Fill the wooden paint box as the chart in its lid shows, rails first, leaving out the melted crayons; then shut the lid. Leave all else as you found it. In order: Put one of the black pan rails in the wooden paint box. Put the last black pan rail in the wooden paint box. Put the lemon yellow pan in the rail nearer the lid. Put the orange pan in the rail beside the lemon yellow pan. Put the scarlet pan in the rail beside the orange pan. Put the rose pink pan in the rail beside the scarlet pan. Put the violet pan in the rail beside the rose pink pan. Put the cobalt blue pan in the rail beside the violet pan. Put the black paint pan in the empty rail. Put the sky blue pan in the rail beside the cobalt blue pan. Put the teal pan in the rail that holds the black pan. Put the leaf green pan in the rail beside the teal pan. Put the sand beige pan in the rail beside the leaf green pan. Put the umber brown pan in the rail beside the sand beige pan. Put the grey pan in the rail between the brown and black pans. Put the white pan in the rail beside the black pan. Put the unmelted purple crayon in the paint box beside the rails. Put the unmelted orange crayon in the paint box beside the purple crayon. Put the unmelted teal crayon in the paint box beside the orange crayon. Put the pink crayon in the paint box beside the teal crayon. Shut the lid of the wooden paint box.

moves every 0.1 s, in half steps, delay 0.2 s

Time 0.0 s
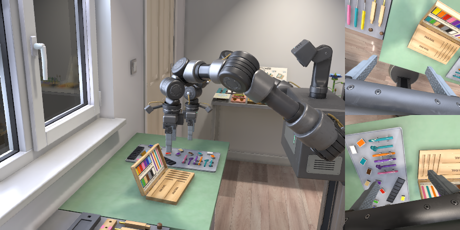C517 R523650641500600500488500401110e567566680 L500625546500600500512500599110e551548509

hold
R500496500 L500496500
R500488500e500488500 L500488500e500488500
R500474500e500474500 L500474500e500474500
R502462500e500462500 L502462500e500462498
R502452500e500456500 L502452500e502456500
R500446500e502450500 L500444500e502452502
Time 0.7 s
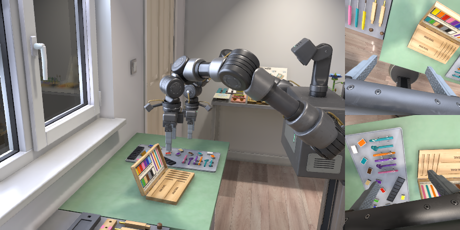C517 R522647641500600500488500401110e567563680 L499623546500600500512500599110e551546509

R500446500e502450500 L500446500e502450504
R500452500e500454500 L500452500e502452502
R500456500e500456500 L500456500e500456500
R500456500e500456500 L500456500e500456500
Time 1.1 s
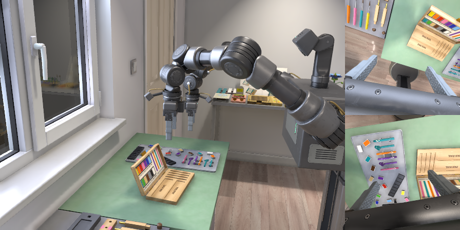C517 R523637641500600500488500401110e568553680 L500612546500600500512500599110e552536509

R500454500e500456500 L500456500e500456500
R500454500e500454500 L502454500e500456500
R500454500e500454500 L502454500e500456500
R500460498e500458500 L500460500e498458498
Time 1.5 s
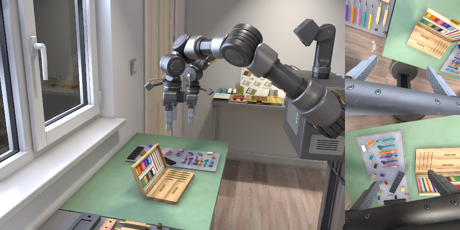C517 R523627641500600500488500401110e568545680 L499603546500600500512500599110e552527509

R500458498e500456500 L500458500e500456500
R500456500e500456500 L500456500e500456500
R500456500e500456500 L500456500e500456500
R502456500e500456500 L500456500e500456500
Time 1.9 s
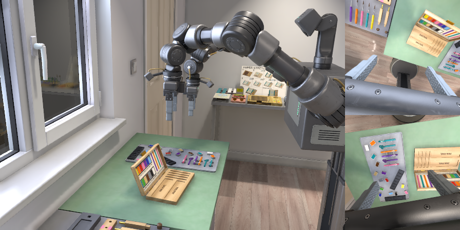C517 R523619640500600500488500401110e568536680 L500595546500600500512500599110e552518509

R502460500e500458500 L500458500e500458498
R500464500e498462502 L500464500e498460496
R500476500e496472502 L500476500e496470496
hold
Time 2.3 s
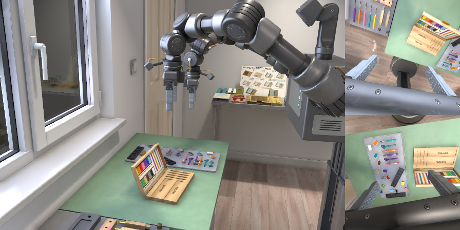C517 R523610640500600500488500401110e568527680 L500586546500600500512500599110e552509509

hold
hold
hold
hold
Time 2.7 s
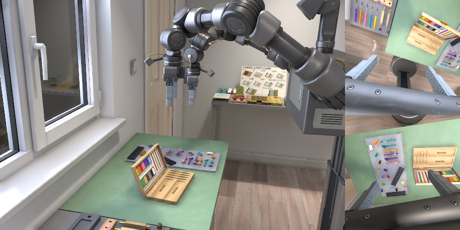C517 R523607640500600500488500401110e567523680 L500583546500600500512500599110e551506509

B500500501
R500498500 B502500507
B507500518
B512500532
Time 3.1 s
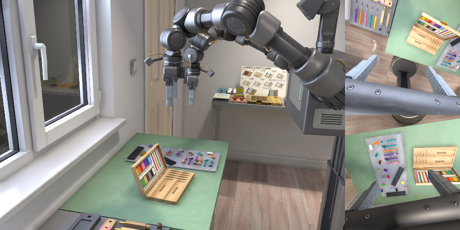C517 R523607640500600500488500401110e567523680 L500583546500600500512500599110e551506509

L496502494 B516501545
R494502492 L496504492 B519501555
B522501562
L502500496 B525502569
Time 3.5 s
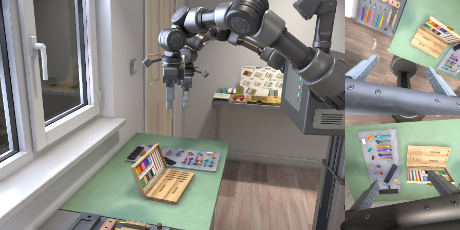C517 R513607630500600500497500400110e553523673 L498582533500600499503501600110e553506500

L502498498 B526502574
R500498498 B526502575
B526502574
R502498498 B526502572
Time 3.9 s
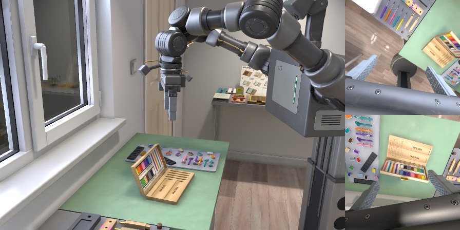C517 R493607599500600500517500402110e525523650 L499583502500600500482500598110e559506481

B524502566
B521501558
B517501548
R502498506 B514501538
